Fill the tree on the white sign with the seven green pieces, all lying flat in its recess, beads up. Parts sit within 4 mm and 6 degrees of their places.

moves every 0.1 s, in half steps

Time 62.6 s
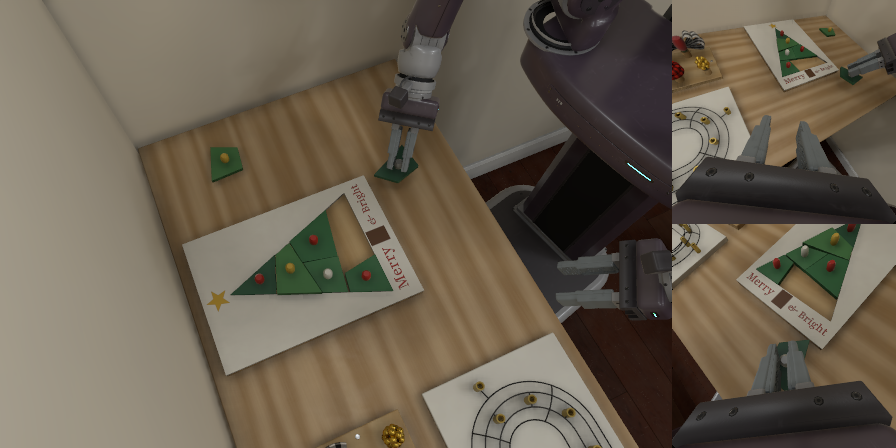C565 R525706371485579440405504530014e556596412 L579681309427566517522500598037e631576312

R455478463524556484500
R461486471523562488500
R465490477520564490500
R471494480516566495500
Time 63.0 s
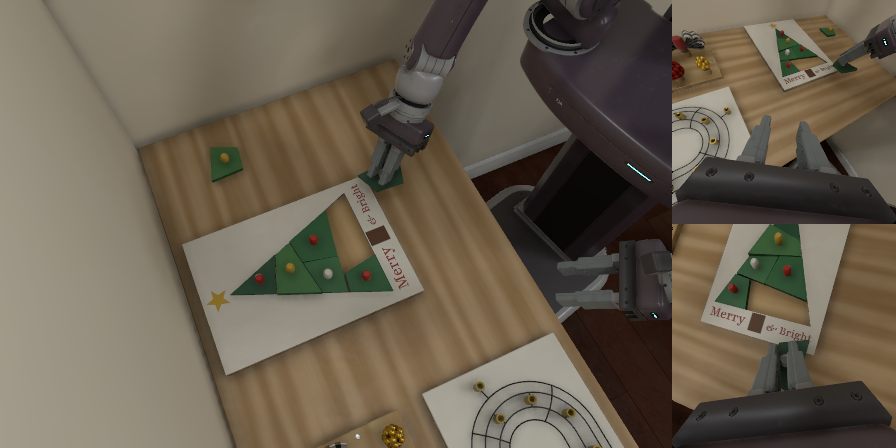C565 R517704365471589464428504570014e561590402 L579681309427566517522500598037e631576312

R472496483513566498500
R476494484510566501500
R478494485509568505500e536542484
R479496487507566511500e521540473 Le501502498
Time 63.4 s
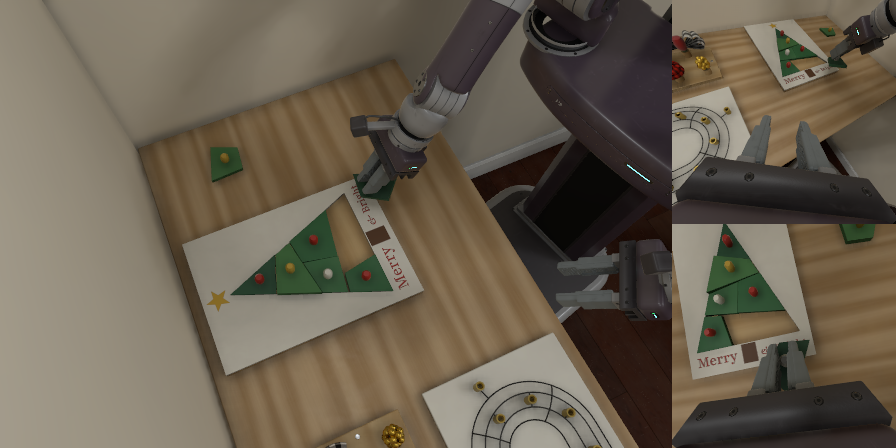C565 R511703362458590489470497595014e569597397 L579681309427566517522500598037e631576312

R477498486506566514500e500532460
R475498486505566518500e488526446
R475502486504566520500e483534440 Le498502499
R476502484503564524500
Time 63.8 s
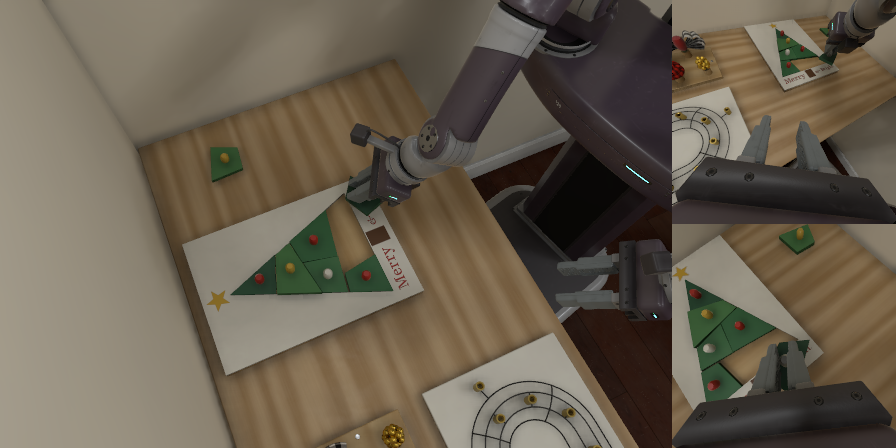C565 R506703358447583516518493598014e568603387 L579681309427566517522500598037e631576312

R478504485502562526500
R476508484501558523500
R478514485502552521500
R483524486501540517500
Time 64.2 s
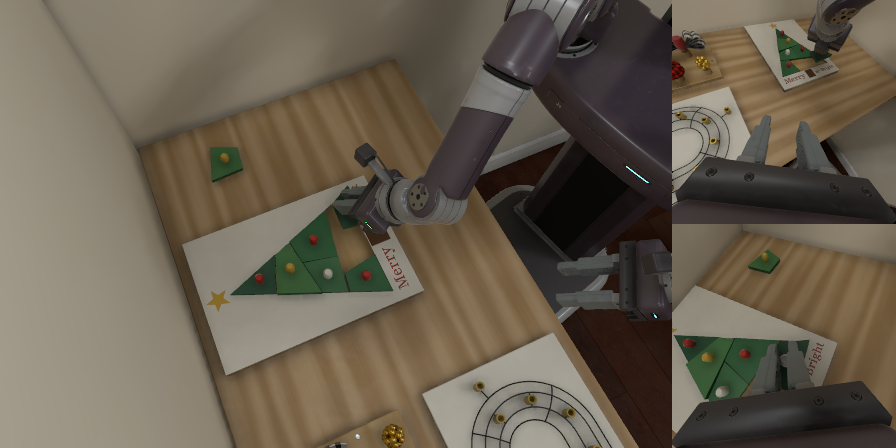C565 R501706355445574540557497582014e563616374 L579681309427566517522500598037e631576312

R488530490499526510500
R493524496499512504500
R497516501499504502500
R501506503
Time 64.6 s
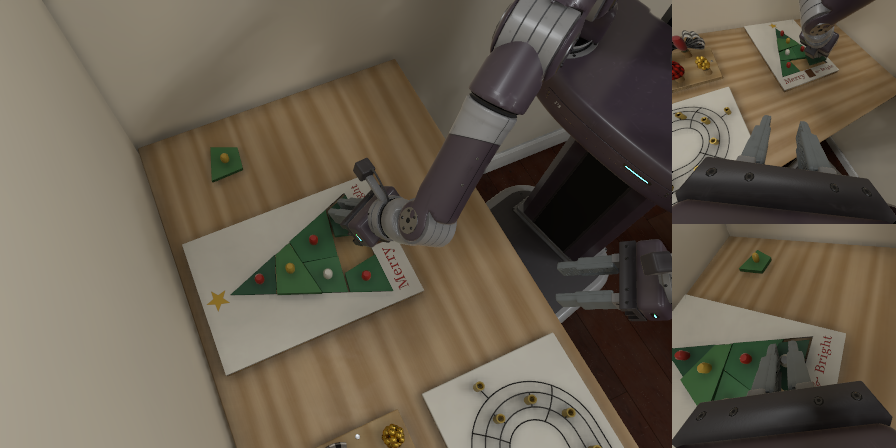C565 R499711354447572545564500577014e561623370 L579681309427566517522500598037e631576312

hold
hold
hold
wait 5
R499502502
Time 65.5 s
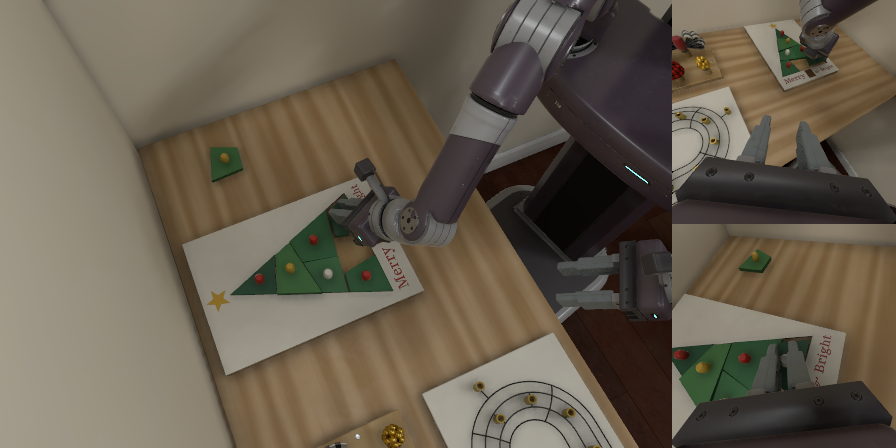C565 R500711354447572544564500577014e561623370 L579681309427566517522500598037e631576312

R498506506501502498500
R500506508
R500508506
R501508504
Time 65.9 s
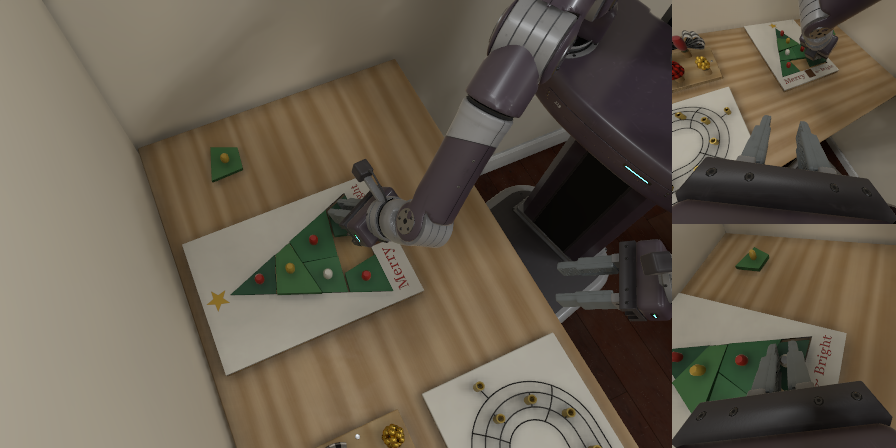C565 R499713354448572545564499577014e560624370 L579681309427566517522500598037e631576312

R501508503
R501506503
R500504506
R499500510
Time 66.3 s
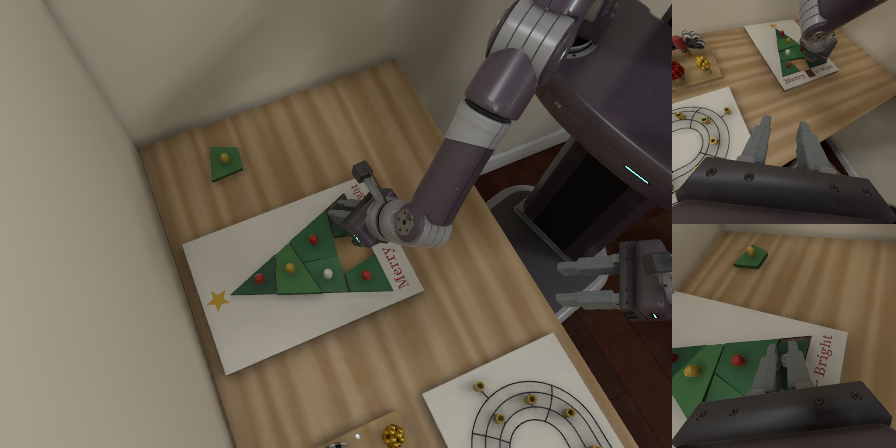C565 R499714355448572545564499577014e560626370 L579681309427566517522500598037e631576312

R498498512
R498498514
R499500510
R501502504
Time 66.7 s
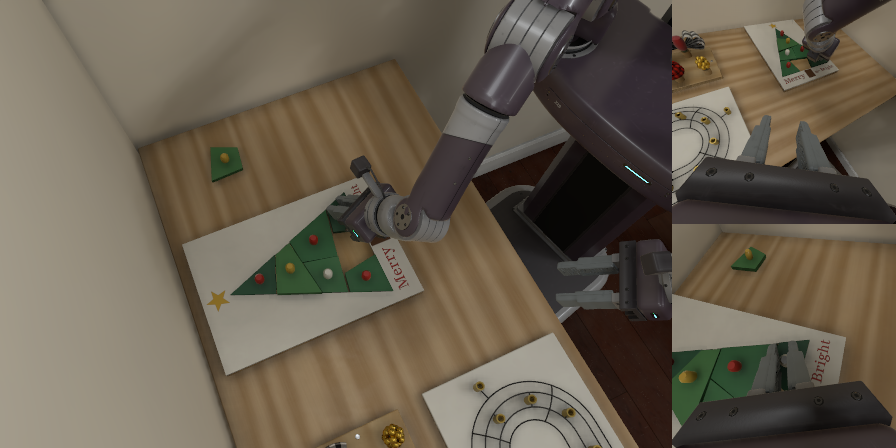C565 R499714357448572545564499577014e559625371 L579681309427566517522500598037e631576312

hold
R502500501
hold
R501500503
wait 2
R501500503500500500522
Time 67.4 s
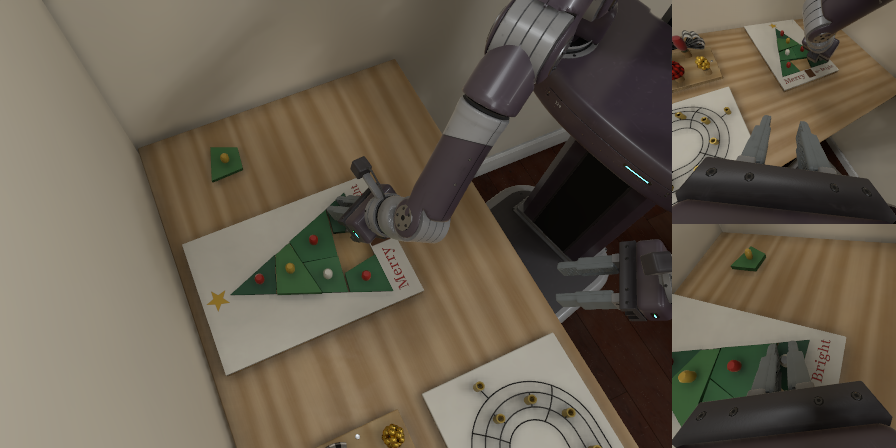C565 R499714357447572545564499577014e559625371 L579681309427566517522500598037e631576312

hold
hold
hold
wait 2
R494472505501500503500
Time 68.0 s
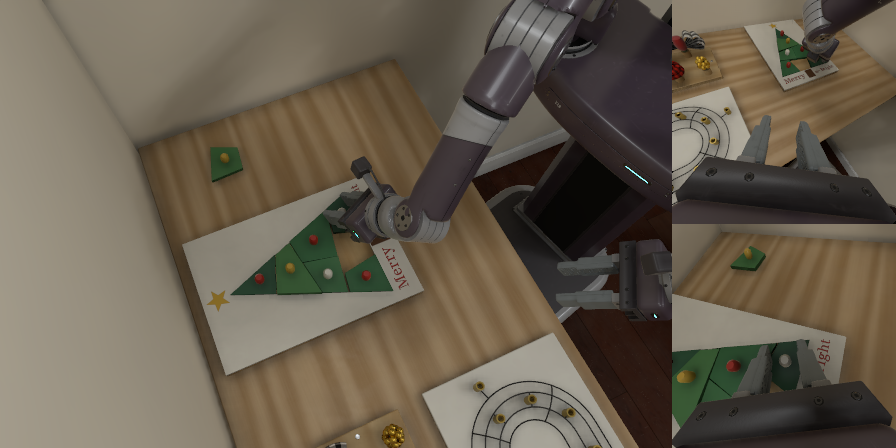C565 R499714357447572545564499577036e559625371 L579681309427566517522500598037e631576312

R484448512503498505500
R457440530504490508500
R427450551505478512500
R404464564505466512500
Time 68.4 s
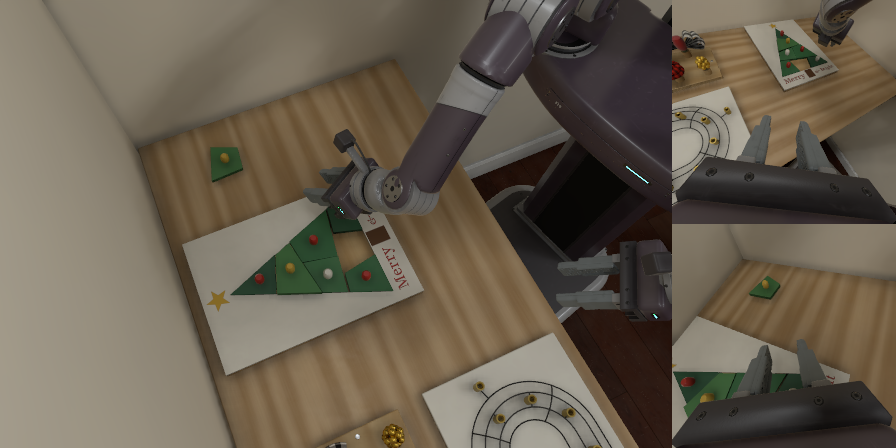C565 R487703364438567541555501583036e558619376 L579681309427566517522500598037e631576312

R394478570505456512500
R392490569503450509500
R395498568501448509500
R403504562501448504500
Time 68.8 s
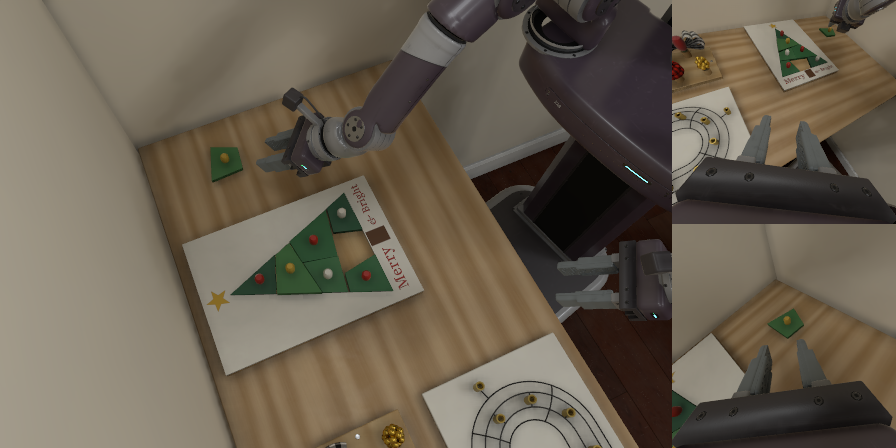C565 R465702378424563517523501597036e553618391 L579681309427566517522500598037e631576312

R412508554501452503500e461518563
R428514542502460501500
R449518530503470499500
R469514518502482501500
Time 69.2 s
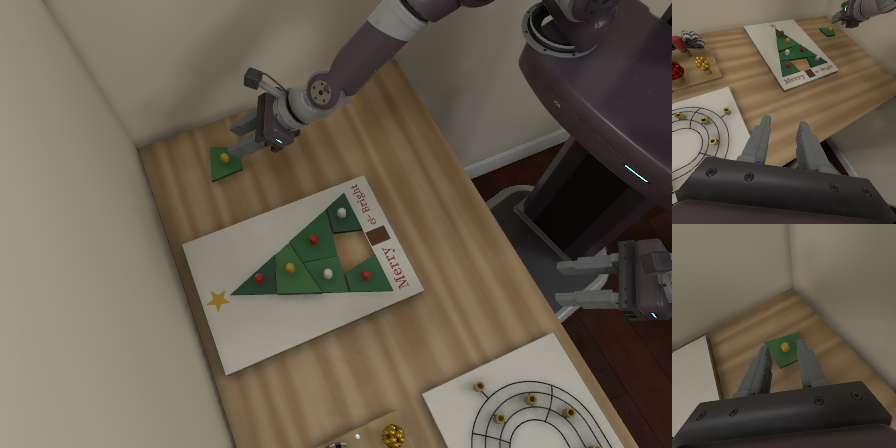C565 R451706386423563498498500600036e546623402 L579681309427566517522500598037e631576312

R485508508
hold
R500500500
hold
hold
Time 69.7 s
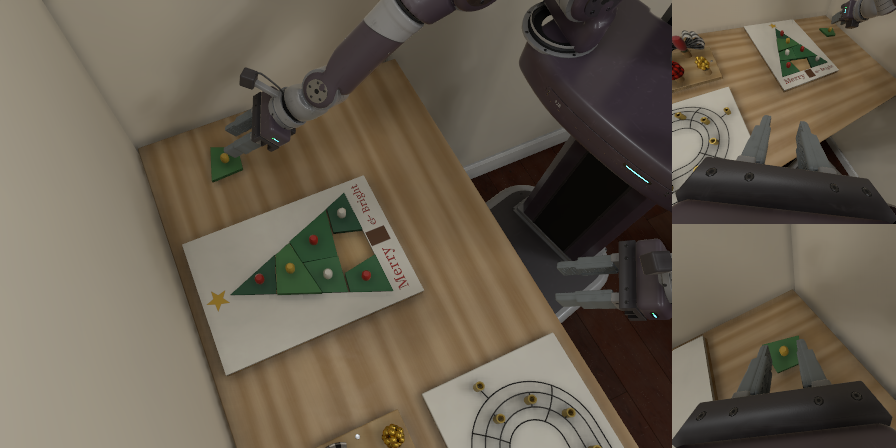C565 R449707387422563497496500600036e545626403 L579681309427566517522500598037e631576312

hold
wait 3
R480522496501500498500
R460546494
R462550494 L500500500
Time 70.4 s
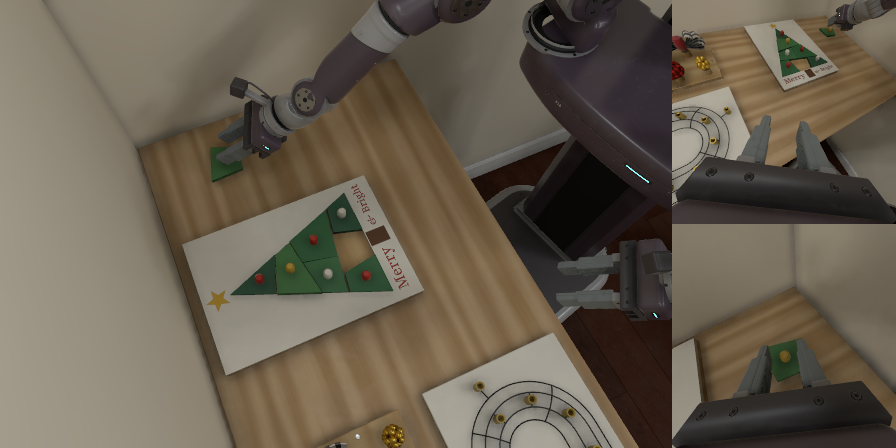C565 R444713386423564498496499600036e540630402 L579681309427566517522500598037e631576312

R476536497
R492518500
hold
hold
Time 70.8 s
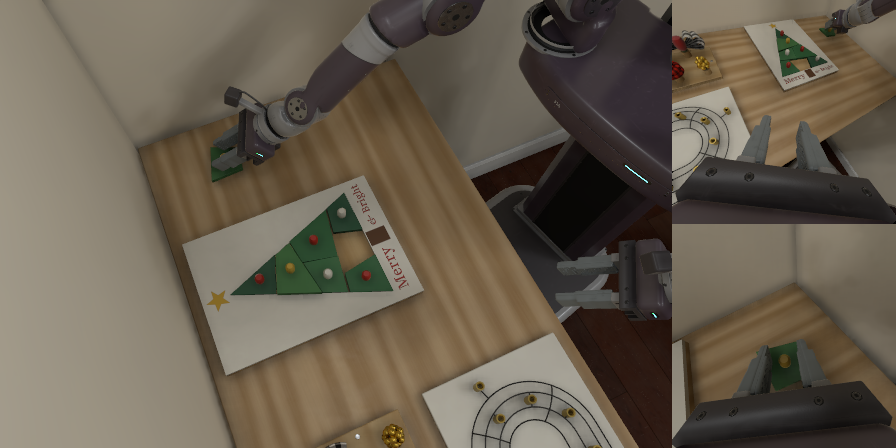C565 R442717386423564497496499600036e538635401 L579681309427566517522500598037e631576312

hold
R502498501500500500463
hold
R502498501
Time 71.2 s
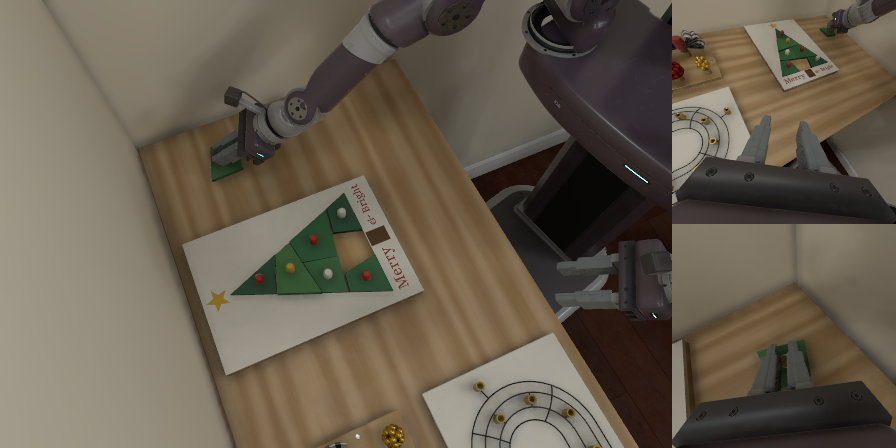C565 R442717386423564497496499600014e538635401 L579681309427566517522500598037e631576312

hold
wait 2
R508474496
R518452489499502502500
R540444473499504502500
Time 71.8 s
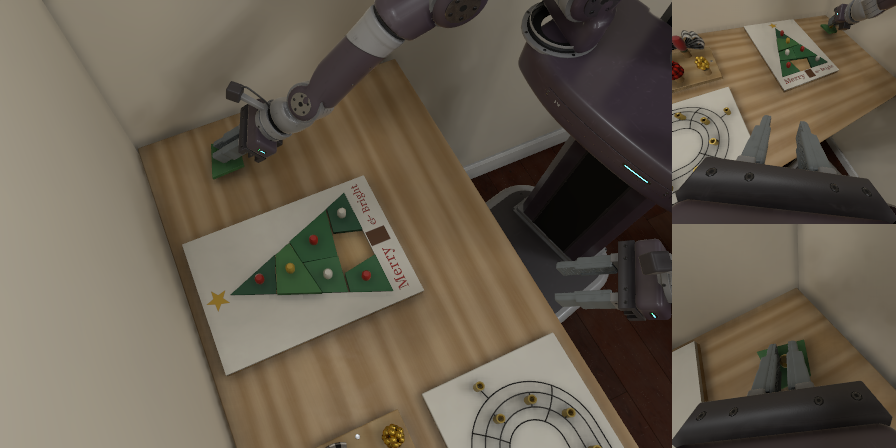C565 R444711384422563498497500600014e539631401 L579681309427566517522500598037e631576312

R562452455499504502500
R582462440500504500500
R592470433
R597478430
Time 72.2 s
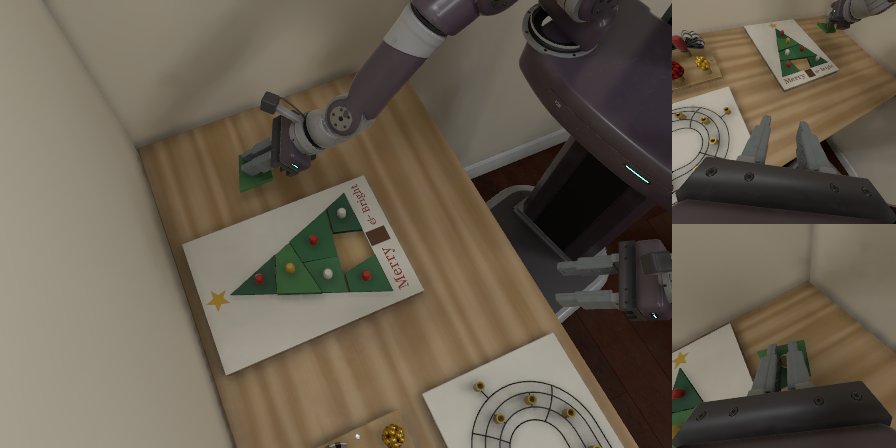C565 R461703371422562499499500600014e549620395 L579681309427566517522500598037e631576312

R597484430
R598490428498498499500e545470464
R601494427500494500500e543472463 Le500500500
R601500427500492500500e545482464
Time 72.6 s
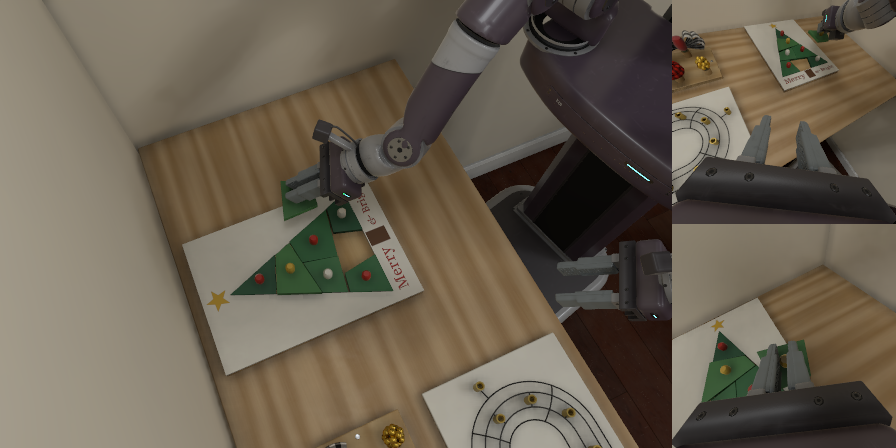C565 R482701356422562498497500600014e559613388 L579681309427566517522500598037e631576311

R597506430500490500500e541486463 Le503502503
R592510433497488501500e540494466
R584518438498486499500e536506472
R564526455501486498500e526516479
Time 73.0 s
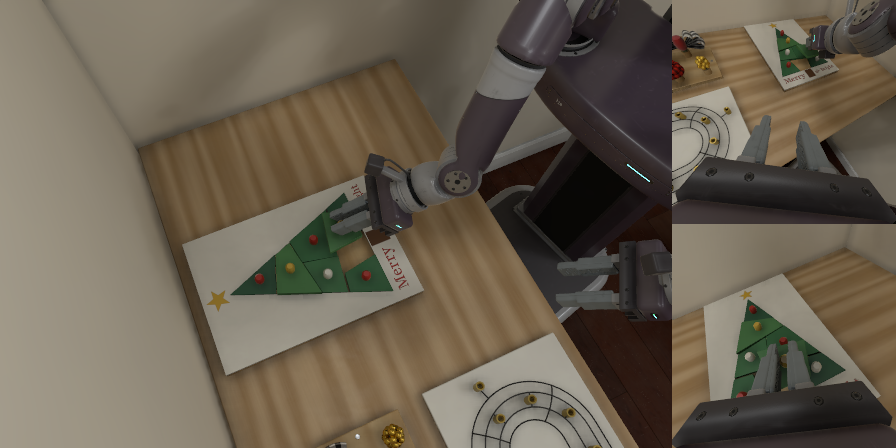C565 R500704342422562491488500599014e568612381 L579681309427566517522500598037e631576312

R543532470501488496500e512516483
R522528484
R508518494
hold
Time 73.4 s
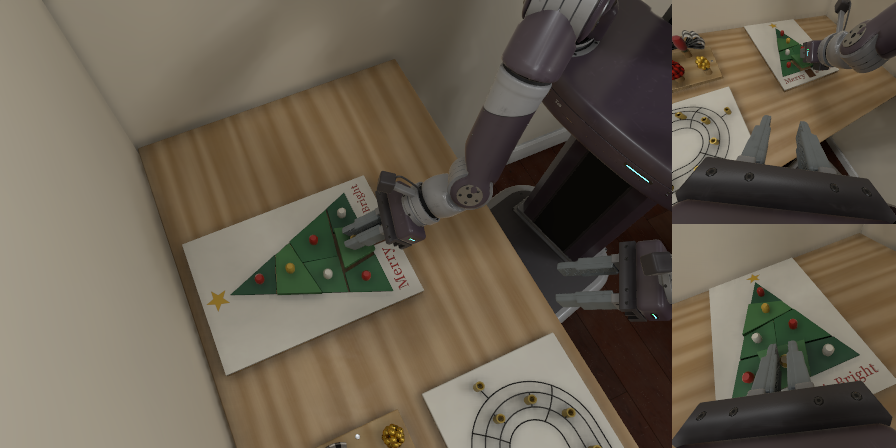C565 R504709339423563488484500599014e569615378 L579681309427566517522500598037e631576312

hold
hold
hold
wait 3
R499498504
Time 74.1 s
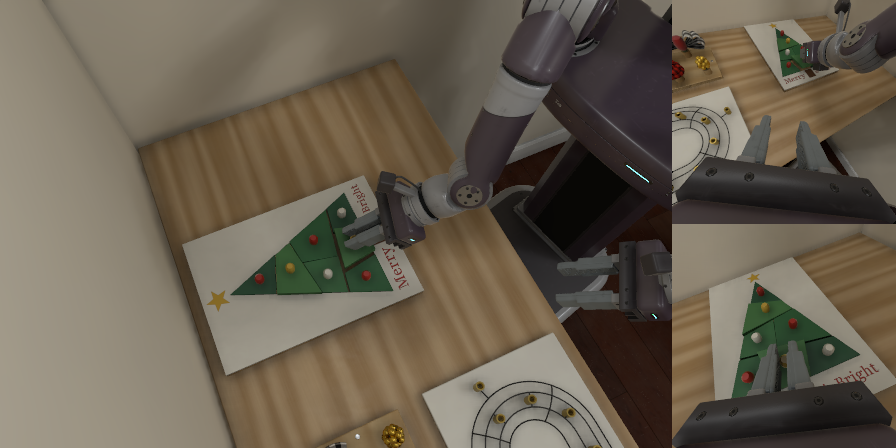C565 R504710339423563488484500599014e569616378 L579681309427566517522500598037e631576312

hold
hold
R502498501
hold
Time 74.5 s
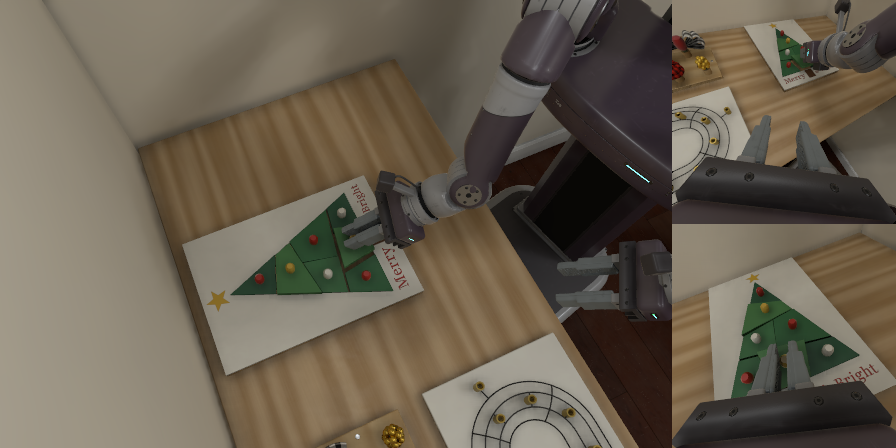C565 R504710339423563488484500599014e569616378 L579681309427566517522500598037e631576312

hold
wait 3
R499500502
R500504500
R500508500
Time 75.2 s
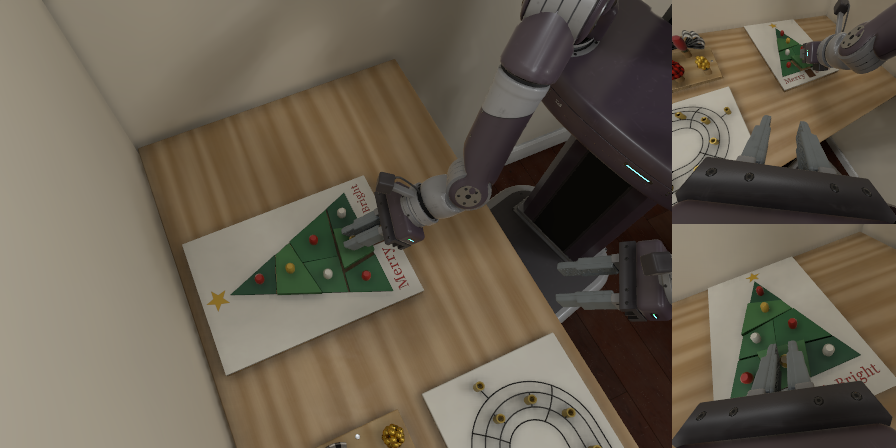C565 R503711339423563488484500599014e569616378 L579681309427566517522500598037e631576312

R500510500502500501500
R500510500
R500508500
R501506503
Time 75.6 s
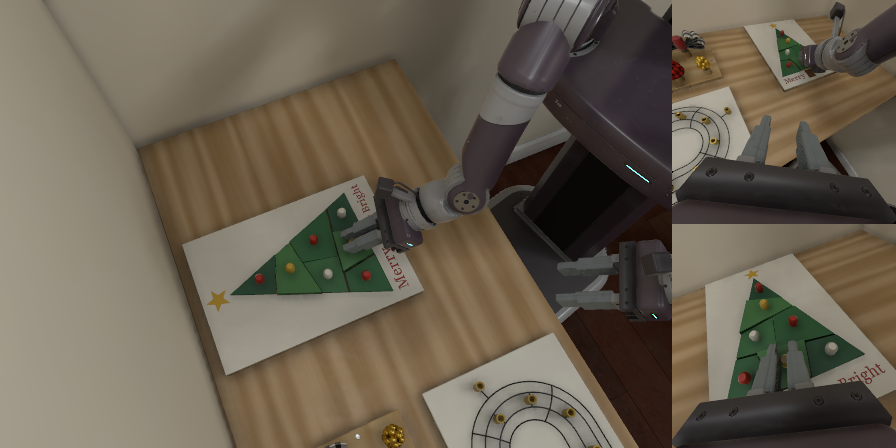C565 R503713339423563489484499599014e568618377 L579681309427566517522500598037e631576312

R501506503
R502506501
R502504501
R501502503
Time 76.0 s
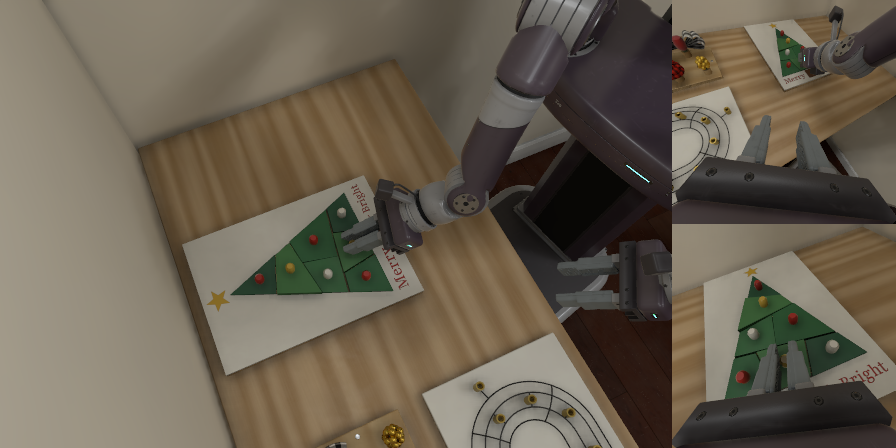C565 R503714339423563488484499599014e568619377 L579681309427566517522500598037e631576312

hold
hold
R501498503500500500523
hold
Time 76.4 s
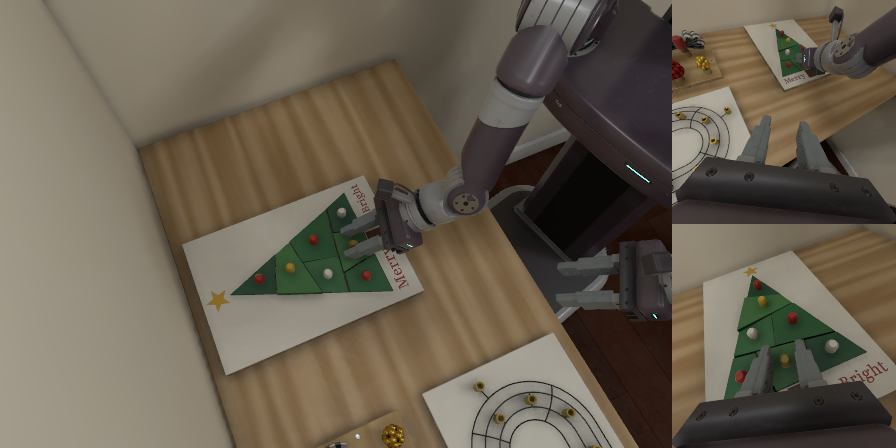C565 R503714339423563488484499599037e568619377 L579681309427566517522500598037e631576312

hold
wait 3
R501478503
R505454504499502502500
R515432511498506506500
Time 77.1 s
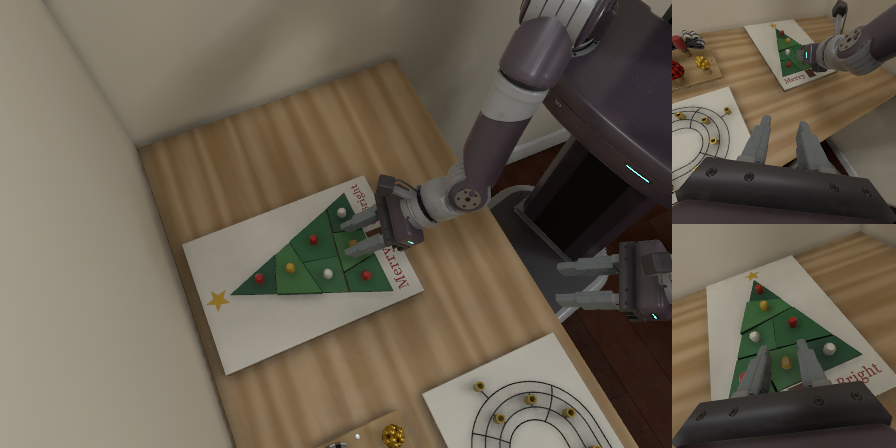C565 R503711339423563488484499599037e569616378 L579681309427566517522500598037e631576312

R528422519498508506500
R538414525
R545416529501502498500
R549422532501500496500e531420535 Le502500501
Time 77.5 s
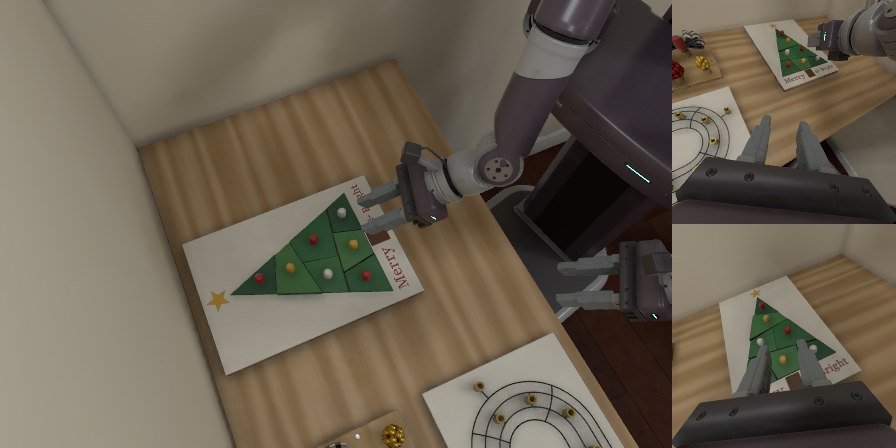C565 R511693343421561490488500599037e577602385 L579681309427566517522500598037e631576312

R549432532501498496500
R540446525503496497500
R531462520503496497500
R520474515
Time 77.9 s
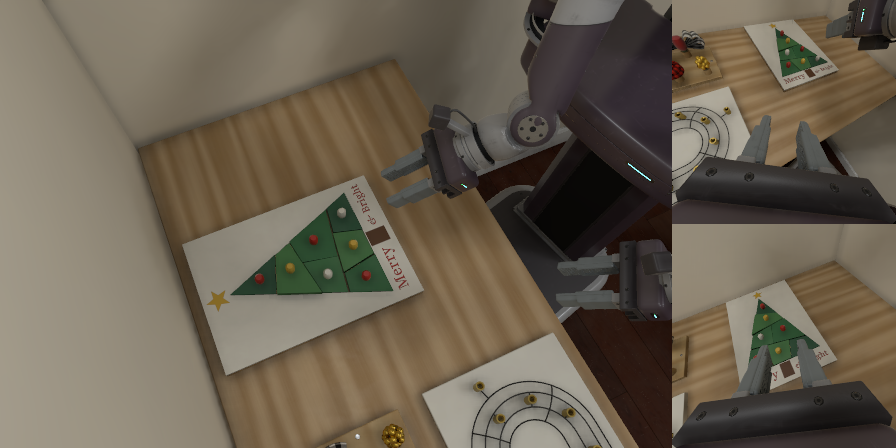C565 R520681349423563489485499599037e582590393 L579681309427566517522500598037e631576312

R512486510
R505494504500500500500
hold
hold
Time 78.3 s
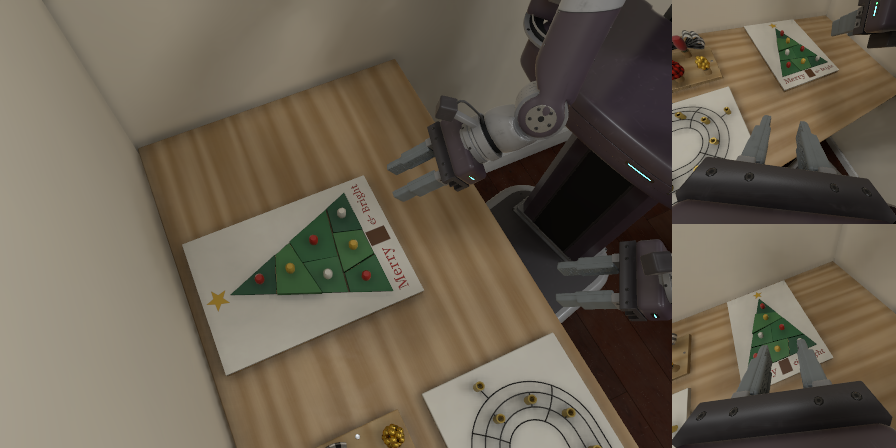C565 R521679350423563488484499599037e583588394 L579681309427566517522500598037e631576312

hold
R480510490500502500500e483506476
R459522479500504500500e470520457
R437538466497506501500e456536446
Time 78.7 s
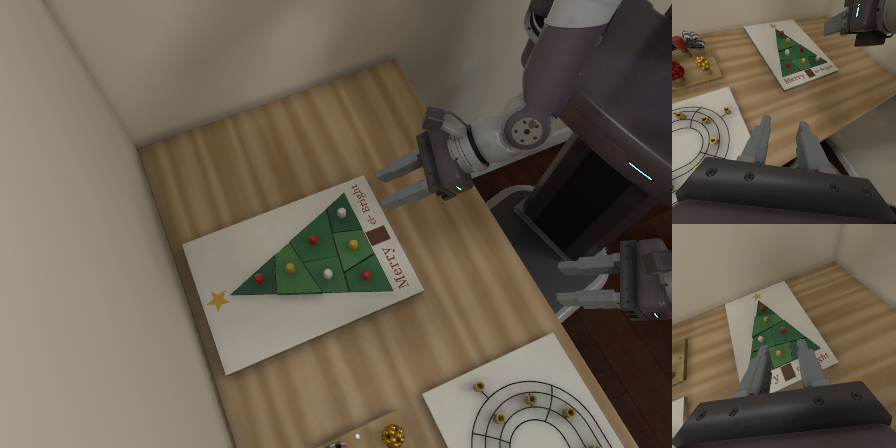C565 R515683346423563490487499599037e580590390 L579681309427566517522500598037e631576312

R424546455495506503500
R413552450495504503500
R409554448494502505500
R413552452494498506500
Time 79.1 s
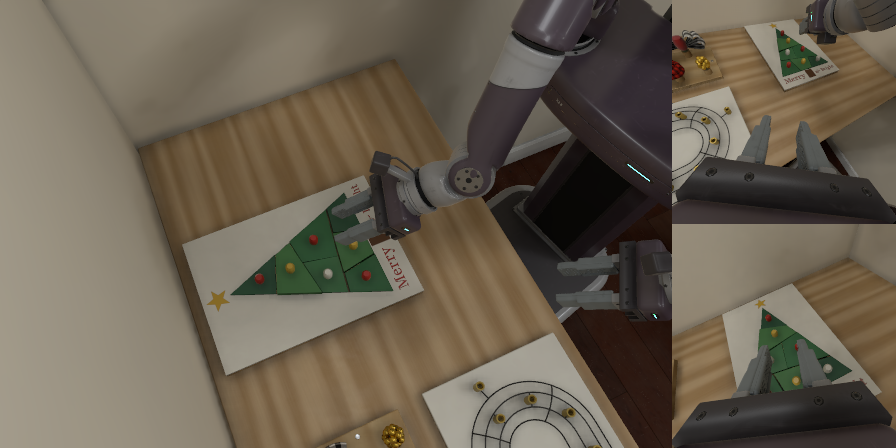C565 R497694336422561491490502599037e568602378 L579681309427566517522500598037e631576313

R421548456494496506500
R437540468494496505500
R454532479495496503500
R473520487
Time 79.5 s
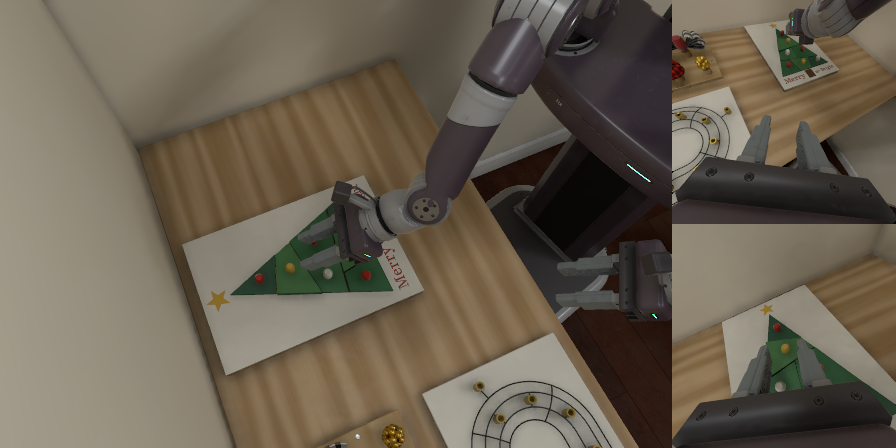C565 R485703329421559488488504599037e559615372 L579681309427566517522500598037e631576313

R487512496
R494504498
hold
hold
hold
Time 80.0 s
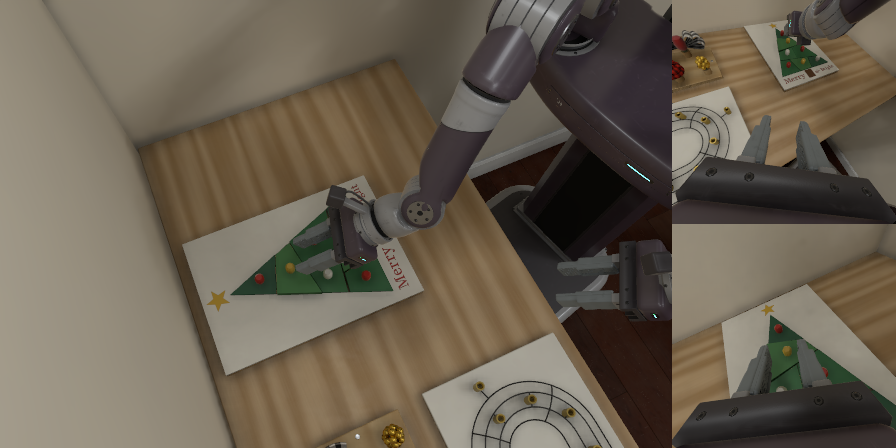C565 R483704329420559487487505599037e558617372 L579681309427566517522500598037e631576313

R501498503
hold
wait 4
R477522499
R459544498501500498500
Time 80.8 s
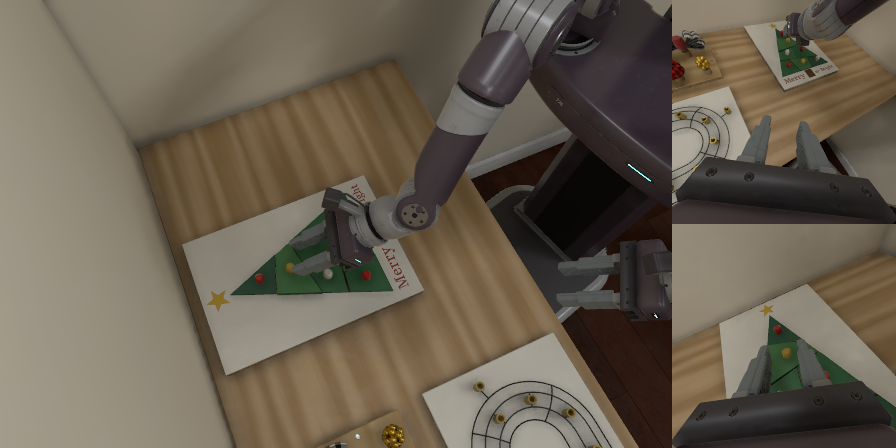C565 R480707329421559487487505599037e557619371 L579681309427566517522500598037e631576313

R461548496
R476534497
R490516499
hold
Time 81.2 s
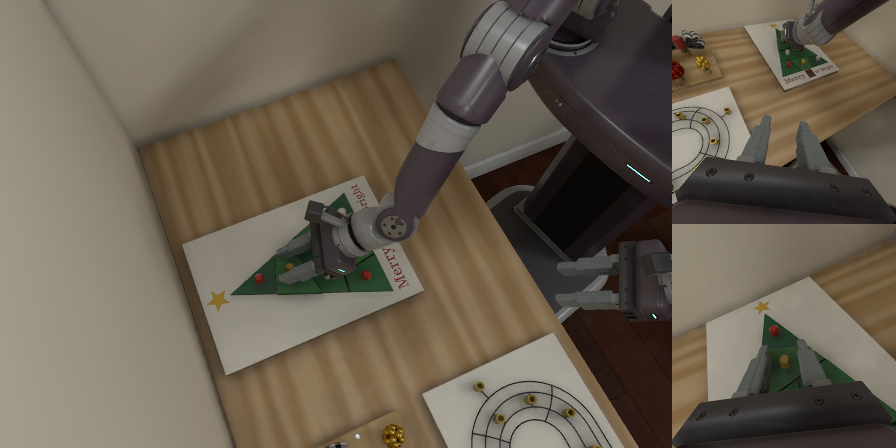C565 R476713328421560487487505599037e552627370 L579681309427566517522500598037e631576313

hold
hold
R499500502500500500463
hold
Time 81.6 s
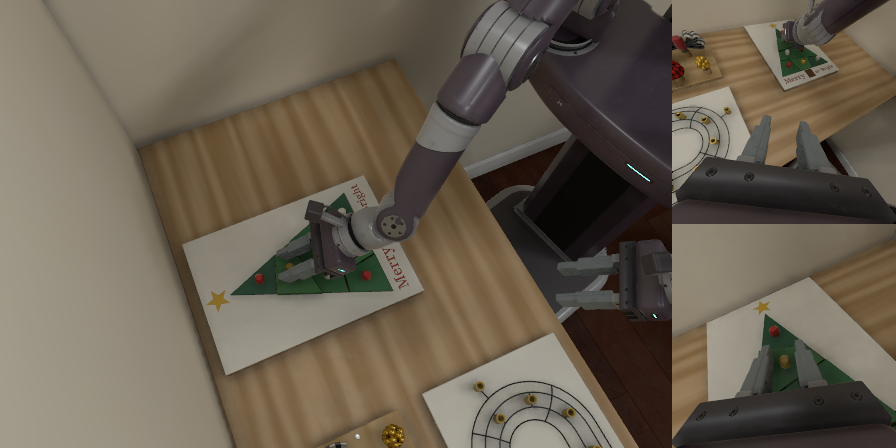C565 R476713328421560487487504599017e552627370 L579681309427566517522500598037e631576313

hold
hold
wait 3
R503498503
R503498505
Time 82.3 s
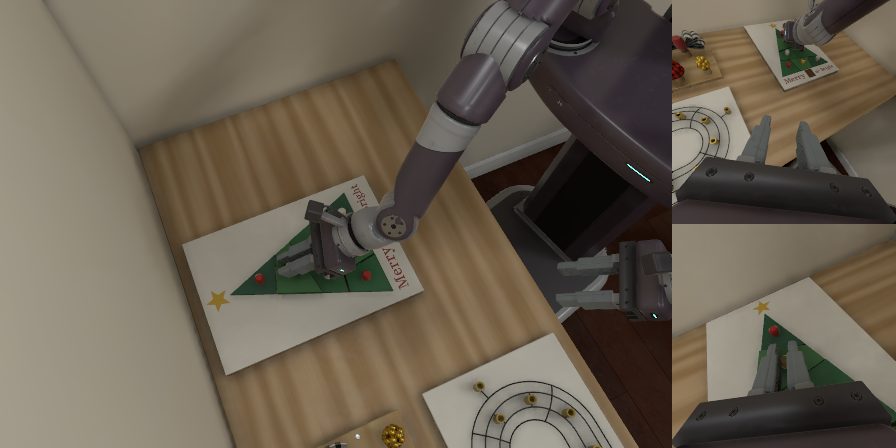C565 R476713328421560487487505599014e552627370 L579681309427566517522500598037e631576313

hold
hold
R501500503504500499500
R502502501508500500500
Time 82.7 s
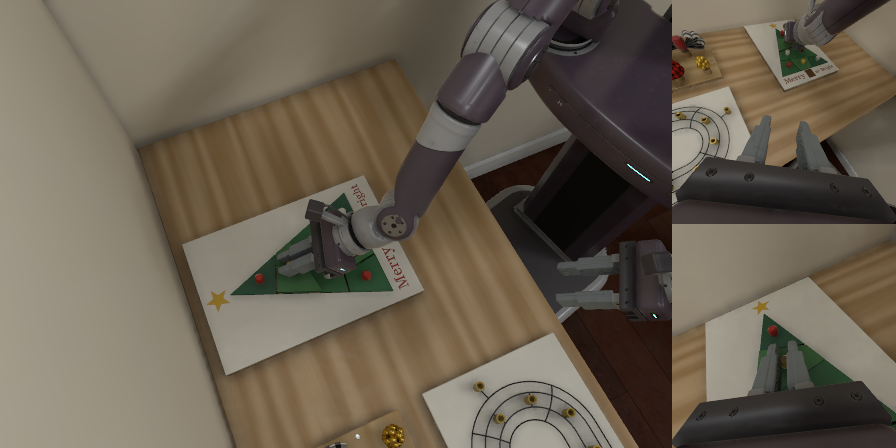C565 R476714328421560488487503599014e552627370 L579681309427566517522500598037e631576313

R503504499508500500500
R502502501506500500500
hold
hold
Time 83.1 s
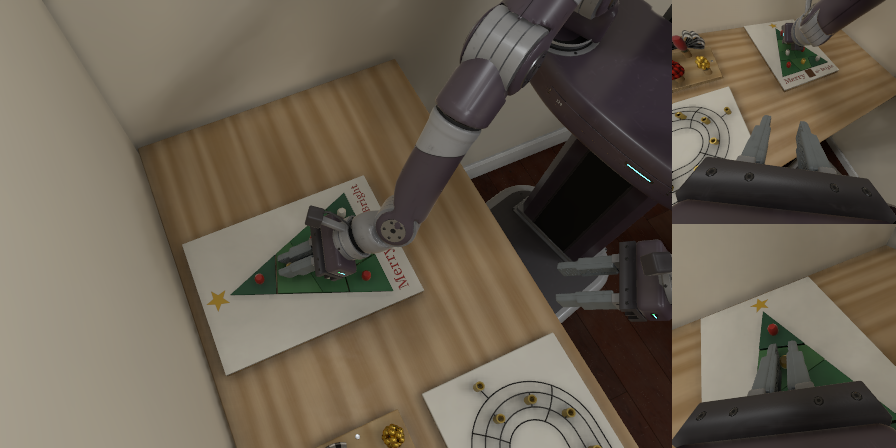C565 R476714328421561491487499599014e552628368 L579681309427566517522500598037e631576313

R501500503500500500523
hold
hold
hold
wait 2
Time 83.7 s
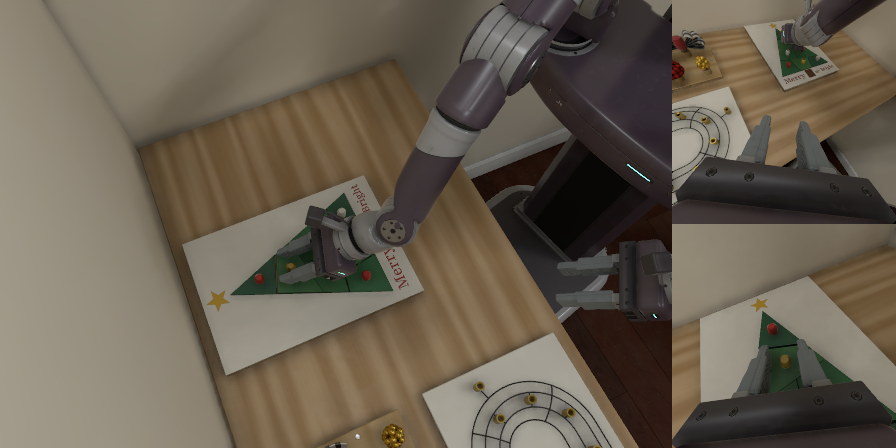C565 R476715328421561491487499599037e552628368 L579681309427566517522500598037e631576313

R503476503499502502500
R507452504
R516432509499504504500
R526422517499508504500
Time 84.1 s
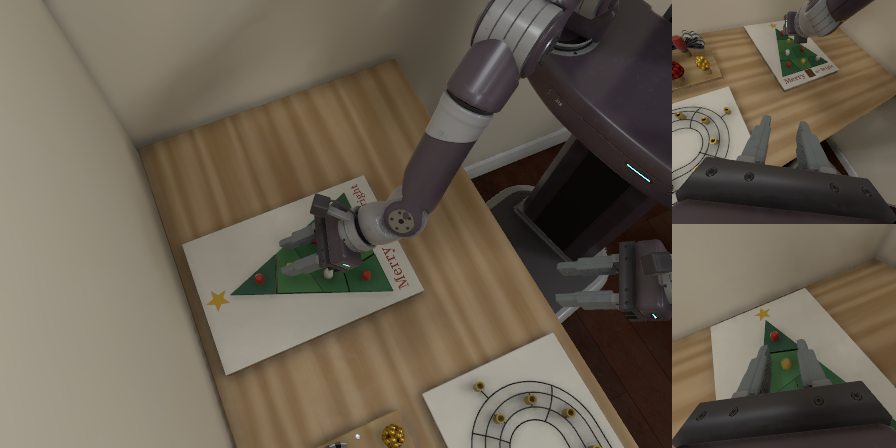C565 R478704329420559492490499599037e554621369 L579681309427566517522500598037e631576313

R539416523
R550416528501502498500
R553422531501498496500
R551430531
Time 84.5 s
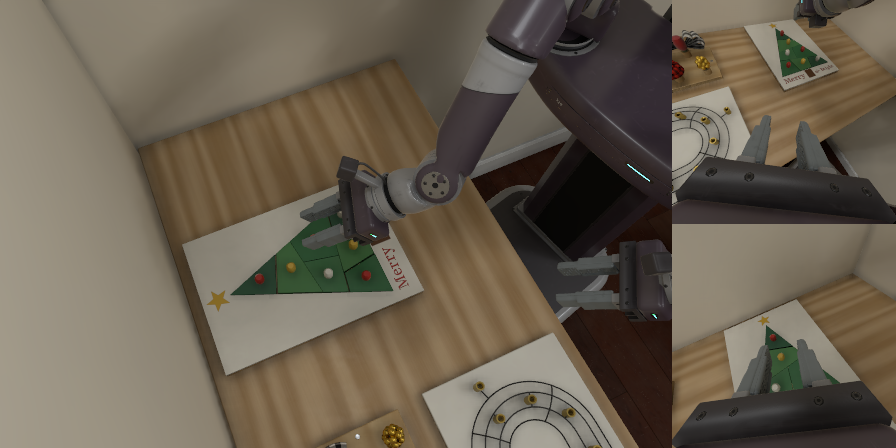C565 R488688335420560492490499599037e562604376 L579681309427566517522500598037e631576312

R542446526501498498500
R531460520501496498500
R520476515
R512486508
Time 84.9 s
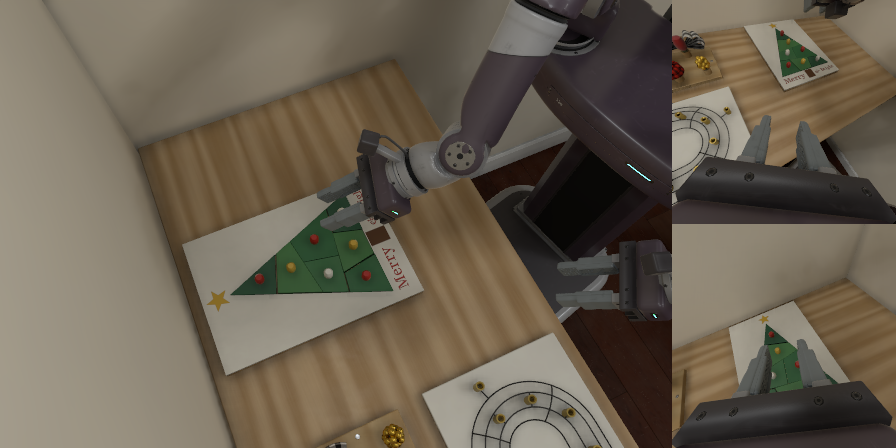C565 R494681338421560491488499599037e568596382 L579681309427566517522500598037e631576312

hold
hold
R501498503
hold
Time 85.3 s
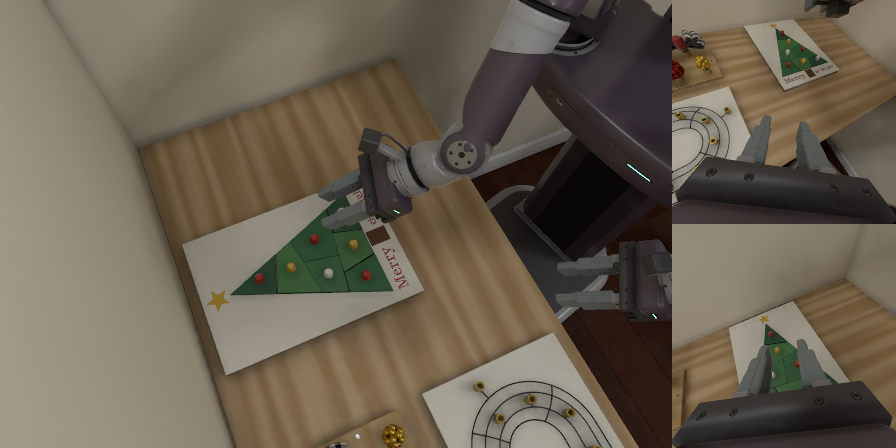C565 R494680338421560491488499599037e568595382 L579681309427566517522500598037e631576312

hold
hold
hold
hold
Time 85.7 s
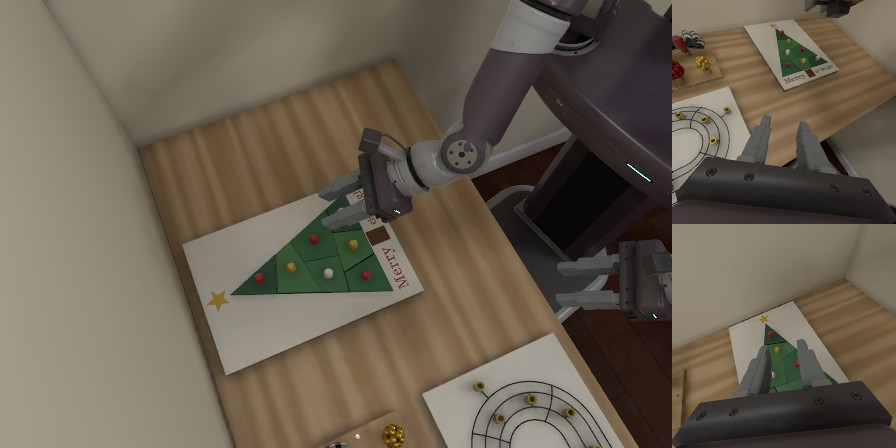C565 R494680338421560491488499599037e568595382 L579681309427566517522500598037e631576313

done
